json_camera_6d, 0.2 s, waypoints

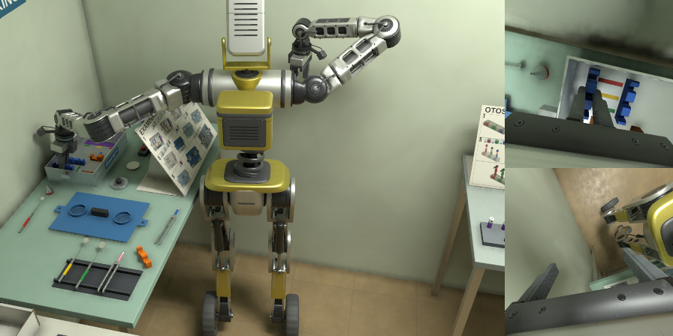R 177 -316 2011, 2 80 61, -39 56 -73, 110. L -716 -10 2063, -22 81 54, 23 -50 84, 13. Base. Camera 2105, -1 -79 -61
{"right": {"position": [0.177, -0.316, 2.011], "rotation": [0.919, 0.227, -0.322, -0.394, 0.562, -0.728], "gripper": 0.110}, "left": {"position": [-0.716, -0.010, 2.063], "rotation": [-0.949, -0.305, 0.077, 0.229, -0.499, 0.836], "gripper": 0.013}, "base": [0.000, 0.000, 0.000]}

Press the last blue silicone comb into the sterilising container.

{"right": {"position": [0.177, -0.316, 2.011], "rotation": [0.919, 0.227, -0.322, -0.394, 0.562, -0.728], "gripper": 0.110}, "left": {"position": [-0.716, -0.009, 2.064], "rotation": [-0.949, -0.305, 0.079, 0.229, -0.495, 0.838], "gripper": 0.000}, "base": [0.000, 0.000, 0.000]}
